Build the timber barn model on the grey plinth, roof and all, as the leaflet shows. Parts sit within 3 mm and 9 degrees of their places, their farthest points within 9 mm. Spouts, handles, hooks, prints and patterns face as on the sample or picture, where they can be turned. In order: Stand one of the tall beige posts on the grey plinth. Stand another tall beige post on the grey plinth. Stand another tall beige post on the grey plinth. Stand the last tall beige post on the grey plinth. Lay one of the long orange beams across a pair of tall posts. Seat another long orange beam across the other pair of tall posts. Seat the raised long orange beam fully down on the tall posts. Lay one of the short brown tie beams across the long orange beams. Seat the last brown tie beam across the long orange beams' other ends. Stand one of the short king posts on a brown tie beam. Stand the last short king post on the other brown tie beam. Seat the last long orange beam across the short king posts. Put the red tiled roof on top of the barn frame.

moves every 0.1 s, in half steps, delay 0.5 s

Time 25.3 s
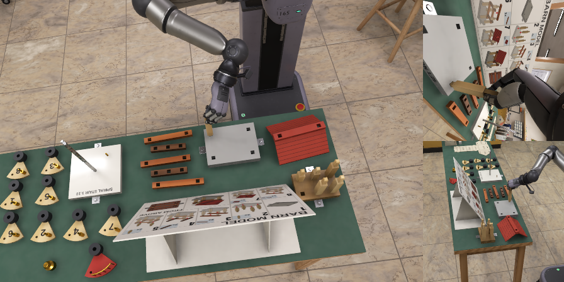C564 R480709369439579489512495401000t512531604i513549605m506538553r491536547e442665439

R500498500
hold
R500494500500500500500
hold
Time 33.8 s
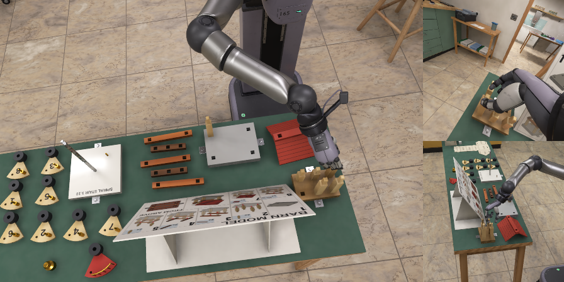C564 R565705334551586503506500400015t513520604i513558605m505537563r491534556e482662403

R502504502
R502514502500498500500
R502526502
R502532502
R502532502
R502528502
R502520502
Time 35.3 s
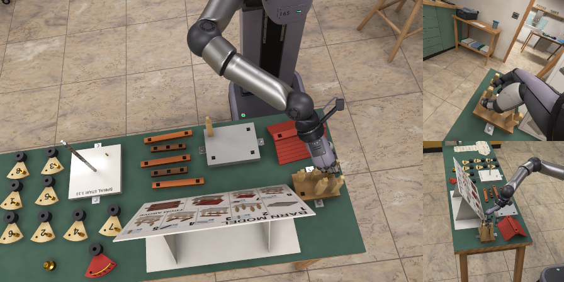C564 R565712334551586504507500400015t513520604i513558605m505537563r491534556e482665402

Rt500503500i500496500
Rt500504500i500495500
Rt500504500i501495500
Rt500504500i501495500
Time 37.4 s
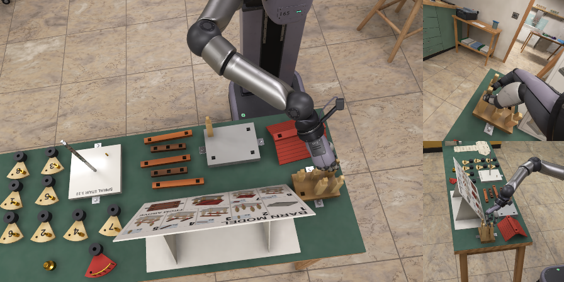C564 R564710334551586504507500400000t513530605i513548606m505537555r491534549e482664402

R455418515500526500500
R434440519500536500500
R422462521500544500500
R416480521500546502500
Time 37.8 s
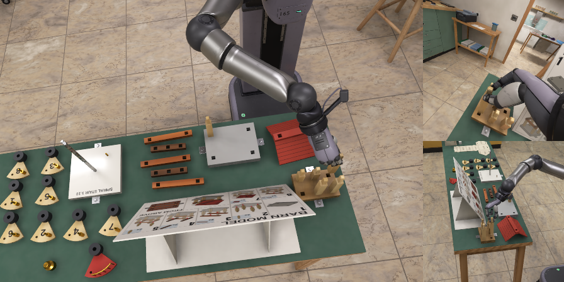C564 R564699334551586503507500400001t513530605i513548606m505538553r491536547e482659404

R416492521500548502500
R416500521500548500500e453494531
R416506521500548500500
R416508521500548500500
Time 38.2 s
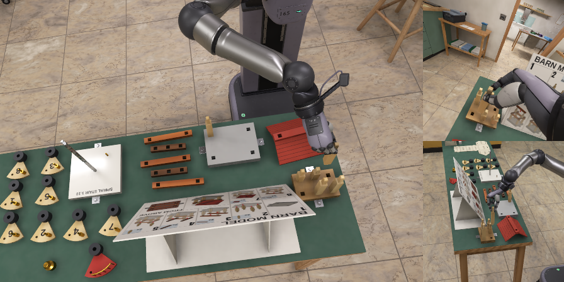C564 R555688336551586495489500401001t513530605i513548606m505538552r491536547e476653409

R416508521500548502500
R416508521500548502500
R416508521500550502500
R416510521500550500500
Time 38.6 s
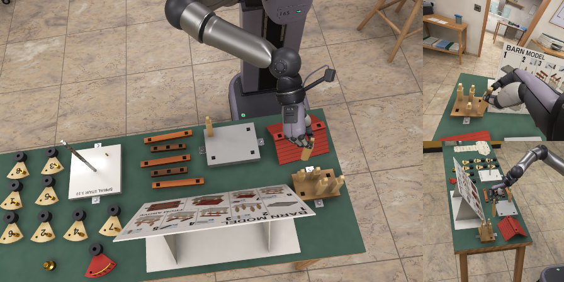C564 R541687338547586481463500407001t513530605i513548606m505538552r491536547e468651414

R418508521500548500500
R418508519500548500500
R418508519500548500500
R418510519500548502500
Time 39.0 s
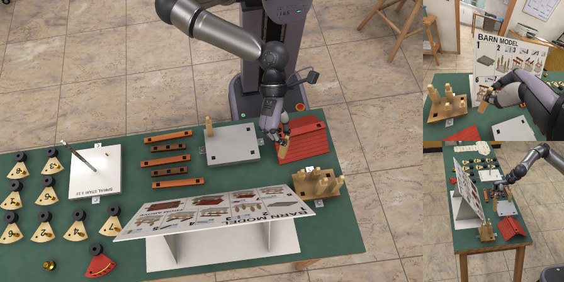C564 R526689341540586469439500421001t513530605i513548606m505538552r491536547e462650419

R418508519500548502500e479514514
R418508519500548502500
R418510519500550500500
R416512519500550500500
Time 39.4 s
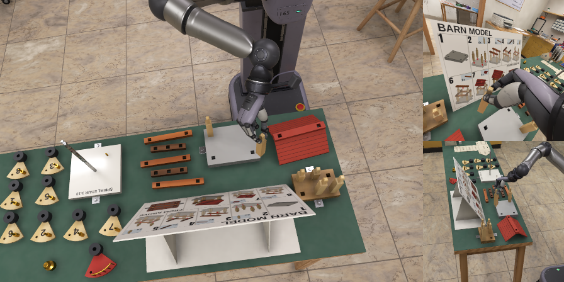C564 R514690344532586461422500437001t513530605i513548606m505538552r491536547e459651422

R418518519500548500500
R428536518500542502500
R439556515500536502500t502508497
R461562510500524502500
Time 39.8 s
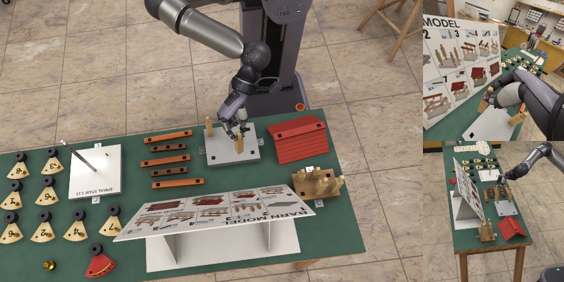C564 R500692346520586453408500461001t513530605i513548606m505538552r491536547e455653424

R480556504500514500500
R494538503
hold
hold
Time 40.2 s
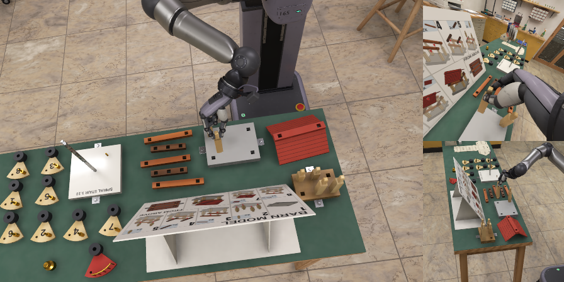C564 R486696349507586450401500486001t513530605i513548606m505538552r491536547e453655426

hold
hold
hold
hold
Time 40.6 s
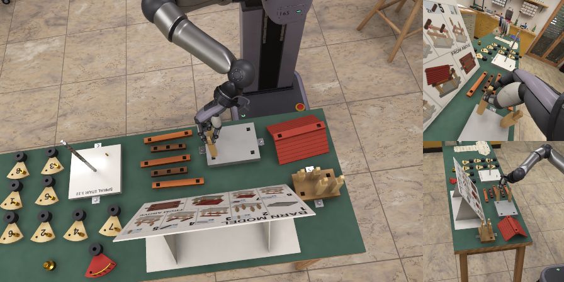C564 R482705350503586449400500494001t514530604i513548606m505538552r491536547e452658426

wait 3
R502500500500498502500
R502502502499496508500
R502508502499496510500
R502510502499496510500
R502512502499496508500
R502512502
R502512502
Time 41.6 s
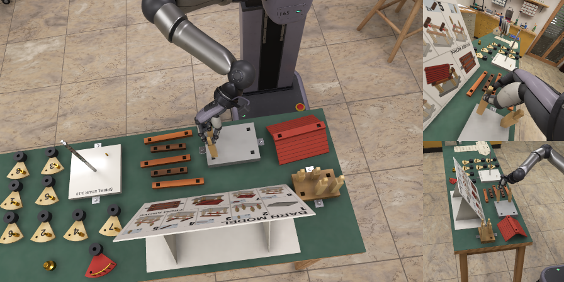C564 R482705350503586449400500494001t514530604i513548606m505538552r491536547e452658426

R502512502
R502512502
R502512502
R502514502
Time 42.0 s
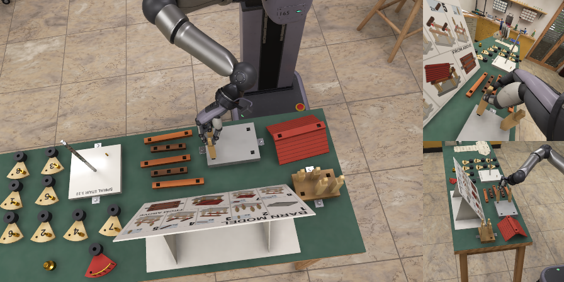C564 R482707350500586449400495492001t514530604i513548606m505538552r491536547e452658425

R502516500t499507498
R500518500
R500518500
hold
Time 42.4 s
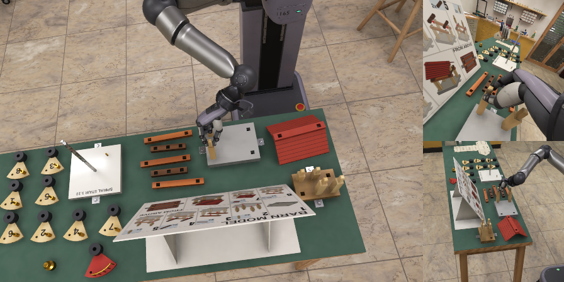C564 R482709350499586449401494491000t514530604i513548606m505538552r491536547e453659424

R502498500
hold
R502494498
hold
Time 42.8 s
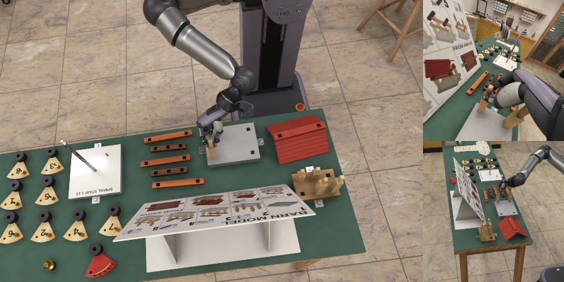C564 R482710350499586448401494491000t514530604i513548606m505538552r491536547e453659424

hold
hold
R500498502
R498502502500498498500
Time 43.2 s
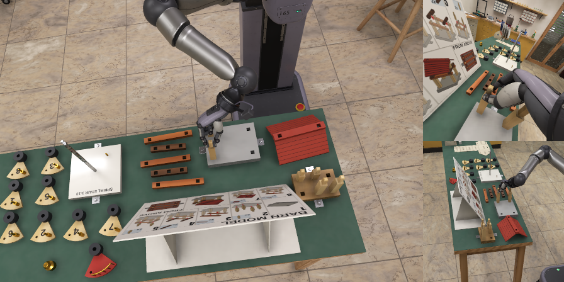C564 R482711350499586449401494491001t514530604i513548606m505538552r491536547e453659424

R498508504500496498500
R498512504
R500516502
R500518502500498500500
R500524500
R500526500
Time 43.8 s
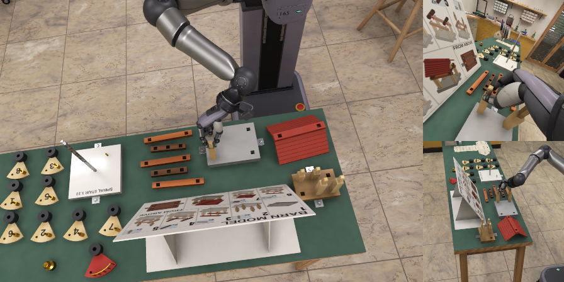C564 R482711350499586449401494491001t513530604i513548606m505538552r491536547e453659424

R500526500
R502526500
R500530500t497507498
R500536500t498508498
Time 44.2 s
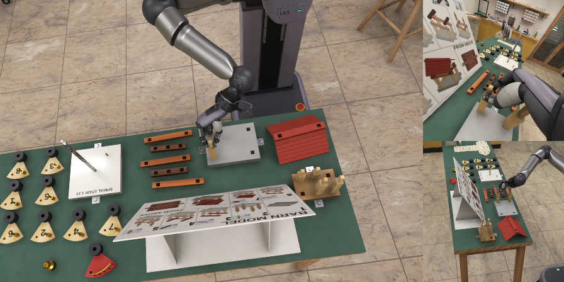C564 R482712350501585448401494489001t514530604i513548605m505538552r491536547e452660425

R500540500
R500544500
R499504494502500500500
R500502496506500499500
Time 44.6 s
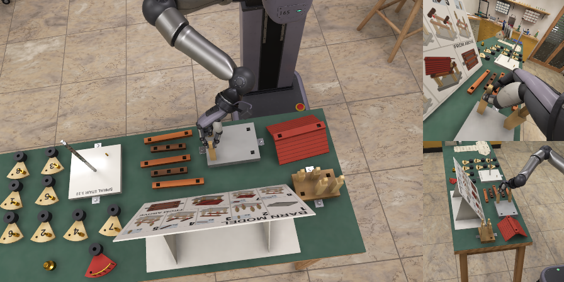C564 R482713350501585447401494489000t515530604i513548605m505538552r491536547e452660425

hold
hold
hold
hold
